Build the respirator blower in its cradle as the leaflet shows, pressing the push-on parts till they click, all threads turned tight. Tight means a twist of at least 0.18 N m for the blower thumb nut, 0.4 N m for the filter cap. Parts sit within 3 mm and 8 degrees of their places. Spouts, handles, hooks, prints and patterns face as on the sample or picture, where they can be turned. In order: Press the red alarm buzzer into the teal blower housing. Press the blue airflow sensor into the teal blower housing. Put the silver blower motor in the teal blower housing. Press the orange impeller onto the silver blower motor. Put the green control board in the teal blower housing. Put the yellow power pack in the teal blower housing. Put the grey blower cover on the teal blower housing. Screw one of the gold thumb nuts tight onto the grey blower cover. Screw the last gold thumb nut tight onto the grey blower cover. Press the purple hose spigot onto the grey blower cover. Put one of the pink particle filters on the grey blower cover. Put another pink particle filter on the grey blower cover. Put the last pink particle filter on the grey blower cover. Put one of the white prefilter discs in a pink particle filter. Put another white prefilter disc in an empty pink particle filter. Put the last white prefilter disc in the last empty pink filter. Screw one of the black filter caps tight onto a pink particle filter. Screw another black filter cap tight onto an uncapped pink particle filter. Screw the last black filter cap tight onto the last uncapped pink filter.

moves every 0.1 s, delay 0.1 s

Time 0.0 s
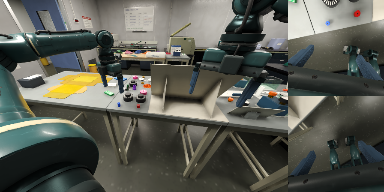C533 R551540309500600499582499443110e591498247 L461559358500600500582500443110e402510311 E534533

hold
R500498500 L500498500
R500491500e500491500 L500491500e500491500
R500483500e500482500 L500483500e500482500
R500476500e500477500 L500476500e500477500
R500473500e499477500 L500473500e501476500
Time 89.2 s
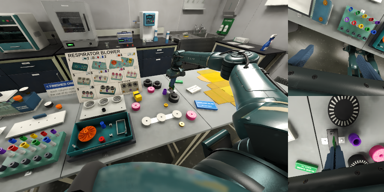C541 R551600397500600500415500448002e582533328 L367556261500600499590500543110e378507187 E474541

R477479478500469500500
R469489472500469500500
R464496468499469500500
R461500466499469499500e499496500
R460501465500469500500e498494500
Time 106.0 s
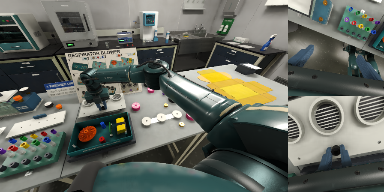C541 R440605344500600500596500528021e512539327 L367556261500600499590500543110e378507187 E474541

R511472467e519477508
R514486456e518483507
R516496450
R515497451
R514499454
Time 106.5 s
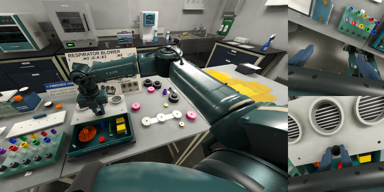C541 R447597321500600500596500528021e521531330 L367556261500600499590500543110e378507187 E474541

R512499460
R509499471
R505499482
R503500490
R501500494
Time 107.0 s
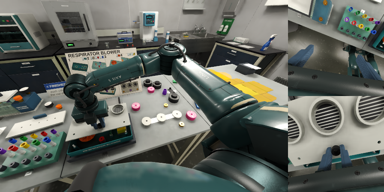C541 R451597307500600500596500528021e521529330 L367556261500600499590500543110e378507187 E474541

hold
hold
hold
R503500492
R505500483
R505501481
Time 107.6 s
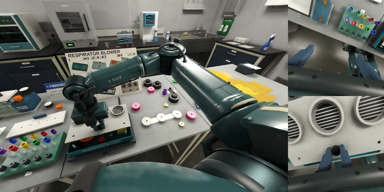C541 R452597305500600500596500528021e521529330 L367556261500600499590500543110e378507187 E474541

R504502484
R503504491
R501505496
R500506500
R500505500
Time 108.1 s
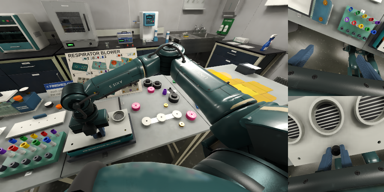C541 R454599299500600500596500528021e520530330 L367556261500600499590500543110e378507187 E474541

hold
R500501500
hold
hold
R500503500
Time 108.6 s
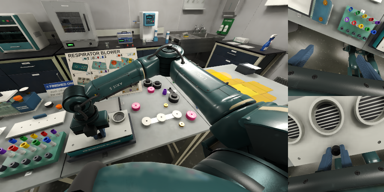C541 R454600299500600500596500528021e520530330 L367556261500600499590500543110e378507187 E474541

R500507500
R500508500
R500506500
hold
hold
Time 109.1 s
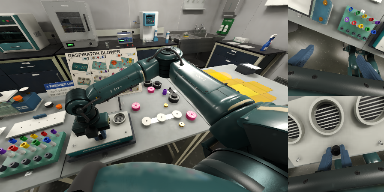C541 R454603299500600500596500528021e520532330 L367556261500600499590500543110e378507187 E474541

R500502500500500500510
R500502500500500500508
hold
hold
R501499500
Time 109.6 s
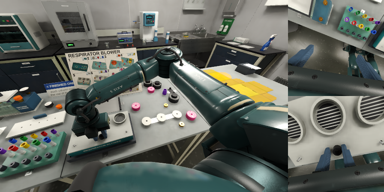C541 R453603299500600500596500528029e520532330 L367556261500600499590500543110e378507187 E474541

R502490501
R504479503
R515475511500498500500e520483505
R528479520500497500512
R538487528500497500500
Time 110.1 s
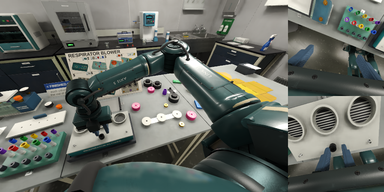C541 R460594304500600500595500531034e528526332 L367556261500600500590500543110e378507187 E474541

R542496531500498500500
R543500532500498500500
R542500531500498499500
R543500531500497499500
R543500532e548500495
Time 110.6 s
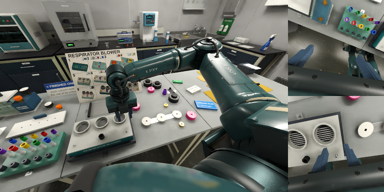C541 R480593318500600500594500534041e550527335 L367556261500600500590500543110e378507187 E474541

R543501532500498500500
R543500532500497500500
R543500532500497499500
R543500532500498499500
R543500532501498500500
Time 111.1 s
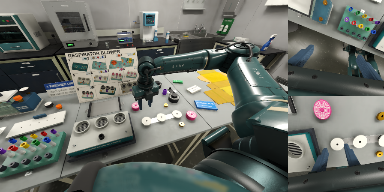C541 R506593337500600499592500539041e580530329 L367556261500600500590500543110e378507187 E474541

R543500531501498500500e533503483
R543501531500498499500e528502484
R541503531500497499500
R539512530500497500500
R536522527501498500500
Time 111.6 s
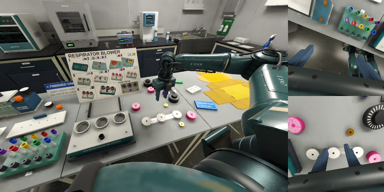C541 R527595352500600500590500543041e593532321 L367556261500600500590500543110e378507187 E474541

R526532519
R515536511500499499500
R506528505
R502517502
R500507500
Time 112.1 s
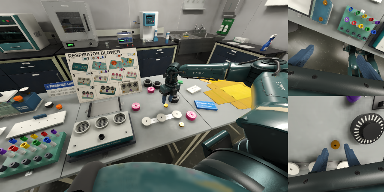C541 R537610359500600499589500545041e597538319 L367556261500600499590500543110e378507187 E474541

hold
hold
R499509499
R499518497
R499519498
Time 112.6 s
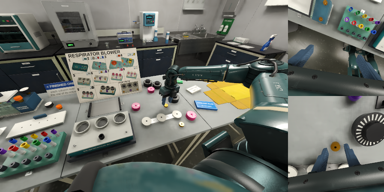C541 R537614359500600500589500545041e597539319 L367556261500600499590500543110e378507187 E474541

R500514499e498501502
R500507500e500499501
R500502500e500500500
Re502500500
R500500500500500500476
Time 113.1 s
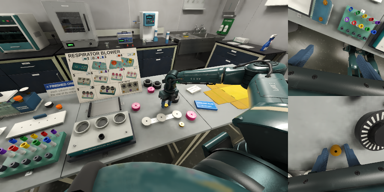C541 R537618358500600500590500545041e596540320 L367556261500600499590500543110e378507187 E474541

hold
hold
hold
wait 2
R500498500
R499487500500498500490
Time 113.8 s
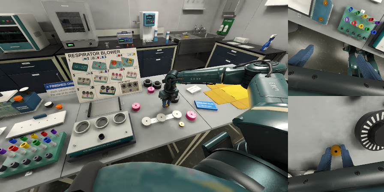C541 R537618358500600499590500545024e596540320 L367556261500600499590500543110e378507187 E474541

R497475499501496500500
R489464493500492500500
R478460485500488500500
R466470478500487500500
R458483473500487500500e477490515
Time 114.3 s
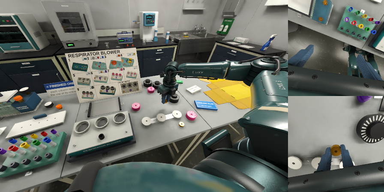C541 R530603354500600501582500557024e594535321 L367556261500600499590500543110e378507187 E474541

R454490470499487500500e473490517
R453492470499488500500e468491518
R453493469500489500500e463494518
R453494470500489501500e461493516
R453494470500488501500
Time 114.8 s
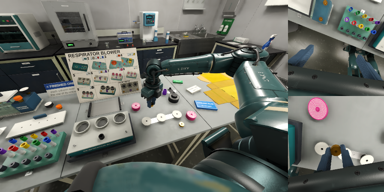C541 R505598338501600500568499574024e576531330 L367556261500600499590500543110e378507187 E474541

R453493470500488500500
R453493469500488500500
R453493470499489500500
R453493470499489501500
R454493470500488501500e450493499
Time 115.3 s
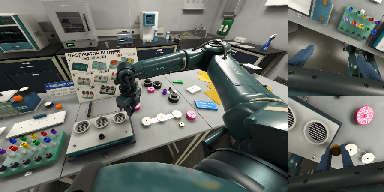C541 R480594322501600500550500587024e550528335 L367556261500600499590500543110e378507187 E474541

R454493470500488501500
R453492470500488500500
R453493470500488500500
R454493470500488501500
R454493470500489501500
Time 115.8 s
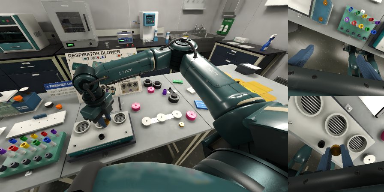C541 R454590306501600500529500596024e522527330 L367556261500600499590500543110e378507187 E474541

R454493470500489500500
R456494471500489500500
R461497475500489501500
R472501482500492501500
R484505490500495501500
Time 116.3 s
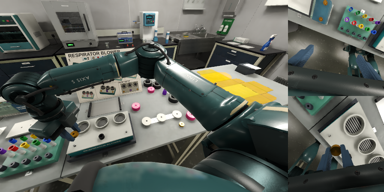C541 R431588292500600500509500600024e500528318 L367556261500600499590500543110e378507187 E474541

R494507497
R499505500500499500500
R500502500
hold
hold
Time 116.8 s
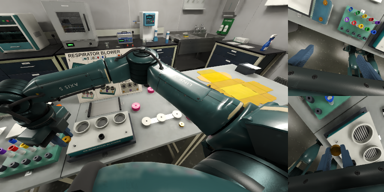C541 R429590290500600500506500600024e498529317 L367556261500600499590500543110e378507187 E474541

hold
R502509501
R502517502
R502519502
R501517501
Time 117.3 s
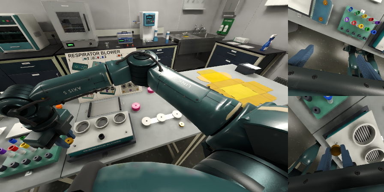C541 R429596290500600500506500600024e499532317 L367556261500600499590500543110e378507187 E474541

R500512500
R500509499e499500499
R500506500e499498499
R500505500e500501500
R500506500
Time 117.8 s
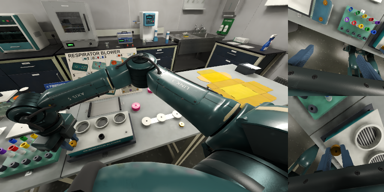C541 R429601290500600500506500600024e498533317 L367556261500600499590500543110e378507187 E474541

R501508500
hold
hold
R501502501500522500500
R501502501500544500500
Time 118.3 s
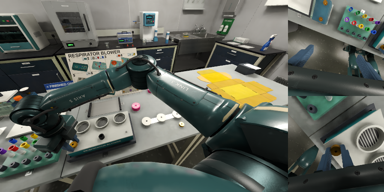C541 R429602290500600500518500598024e498534317 L367556261500600499590500543110e378507187 E474541

R501502501500553500500
R501502501500554500500
R501502501500555500500
R501502501500555500500
R501502501499555500500
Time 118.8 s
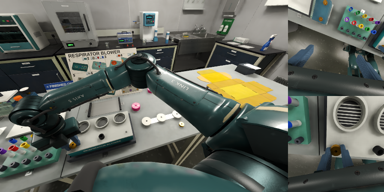C541 R429602290500600500592500539024e498533317 L367556261500600499590500543110e378507187 E474541

R501502501499554500500
R501502501500554500500
R502502501500554500500
R502502501499555500500e500492499
R502502501500554500500
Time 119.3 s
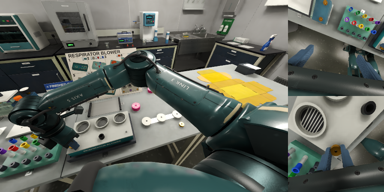C541 R429602290500600500583500444024e497530316 L367556261500600499590500543110e378507187 E474541

R502502501500554500500
R502502501500555500500
R502502501500555500500
R502502501500554500500
R502502501499554500500
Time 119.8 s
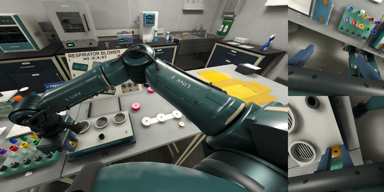C541 R429602290500600500499500400024e497527315 L367556261500600499590500543110e378507187 E474541

R502502500499555500500
R502502500500554500500
R502502500499554500500
R502502500499554500500
R502502500499554500500
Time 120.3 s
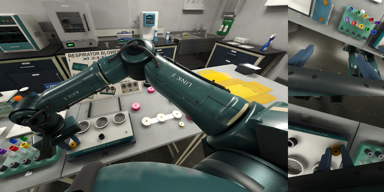C541 R429602290500600500415500447024e496523313 L367556261500600499590500543110e378507187 E474541

R502502500499555500500
R502502500499555500500e498488494
R501502500500554500500
R501502500500554500500
R501502500499554500500
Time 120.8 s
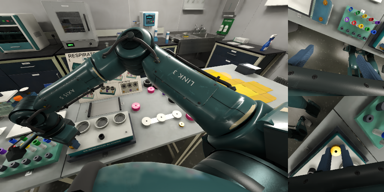C541 R429603290500600500410500543024e495517310 L367556261500600499590500543110e378507187 E474541

R501502500500551500500
R501502500500532500500
R501502500500512500500
hold
hold
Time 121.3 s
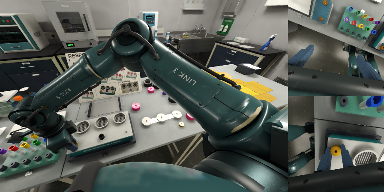C541 R429603290500600500440500580024e494515308 L367556261500600499590500543110e378507187 E474541

R500500500
hold
hold
hold
R500500500500500500510
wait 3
R500500500500499500500
R500501500500482500500
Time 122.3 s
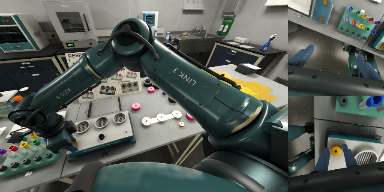C541 R429603290500600500440500580034e494515308 L367556261500600499590500543110e378507187 E474541

R501502500500460500500
R501501500500448500500
R500500501500445500500
R500500500500445500500
R500500500500445500500
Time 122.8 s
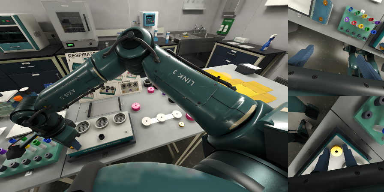C541 R429603290500600500401500513034e496520312 L367556261500600499590500543110e378507187 E474541

R500500500501444500500
R500500500501444500500
R500500500500445500500
R500500500500445500500
R500500500500445500500
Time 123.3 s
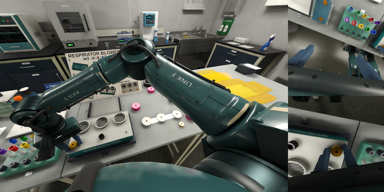C541 R429603290500600500438500422034e497525314 L367556261500600499590500543110e378507187 E474541

R500500500500445500500
R500500500500444500500
R500500500500444500500
R500500500501444500500
R500500500501445500500
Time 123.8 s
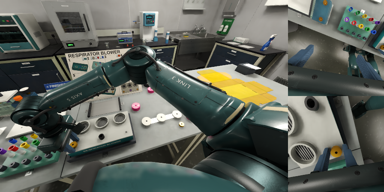C541 R429603290500600500526500403034e497529316 L367556261500600499590500543110e378507187 E474541

R500500500500445500500
R500500500500445500500
R500500500500445500500
R500500500500444500500e501502501
R500500500500444500500
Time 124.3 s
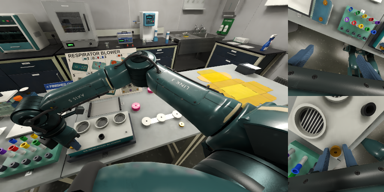C541 R429603290500600500596500472034e498532317 L367556261500600499590500543110e378507187 E474541

R500500500501445500500
R500500500501445500500
R500500500500444500500
R500500500500445500500
R500500500501445500500
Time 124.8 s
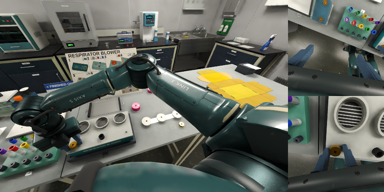C541 R429603290500600500566501575034e498534317 L367556261500600499590500543110e378507187 E474541

R500500500501444500500
R500500500500446499500
R500500500500464499500
R500500499500485500500
hold
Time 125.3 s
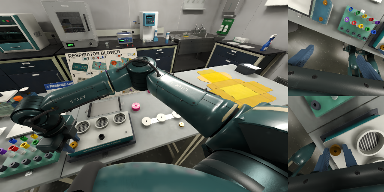C541 R429603290500600500490500600034e498536317 L367556261500600499590500543110e378507187 E474541

R500500500500500500482
hold
hold
hold
hold
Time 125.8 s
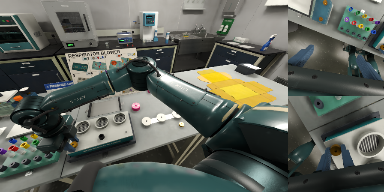C541 R429603290500600500487500599025e498536317 L367556261500600499590500543110e378507187 E474541

hold
R500500500500523500500
R500501500500546500500
R500501501500554500500
R500501501500555500500e500493499
R500501501500556500500
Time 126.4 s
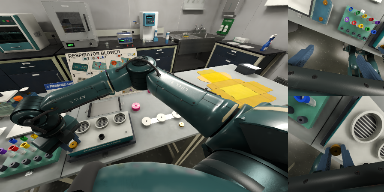C541 R429603290500600500557500582025e498534317 L367556261500600499590500543110e378507187 E474541

R501501501500556500500
R501501501500556500500
R501501501500556500500
R501501502500556500500
R501501502500555501500
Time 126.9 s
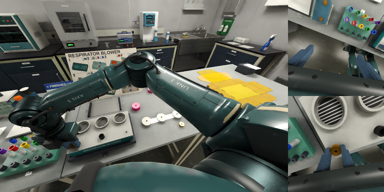C541 R429603290500600500600500493025e497532316 L367556261500600499590500543110e378507187 E474541

R502501502500555501500
R502501502500556500500
R502501502500556500500
R503501501500555500500
R503501501500556500500
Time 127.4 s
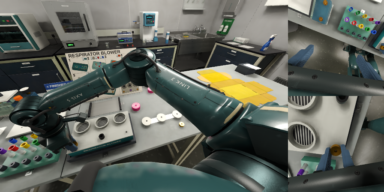C541 R429603290499600500545500411025e498529316 L367556261500600499590500543110e379507187 E474541

R503501501500556499500e499490497
R503501501499555499500
R503501500499555499500
R503501500499555499500
R503501500500555499500
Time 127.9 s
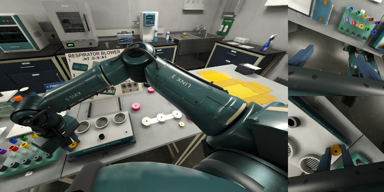C541 R429603290499600500447500415025e497525314 L367556261500600499590500543110e378507187 E474541

R503501500499556499500
R502501500499556500500
R502501500499555500500
R502501500499555500500
R502501500499555500500
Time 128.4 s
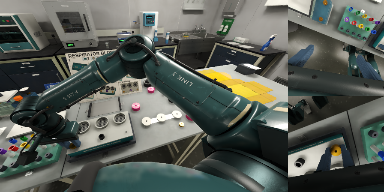C541 R429603290500600500400500502025e496521312 L367556261500600499590500543110e378507187 E474541

R501501500499555500500
R501501500499555500500e497486491
R501501500500552500500
R501501500500533500500
R500500500500512500500
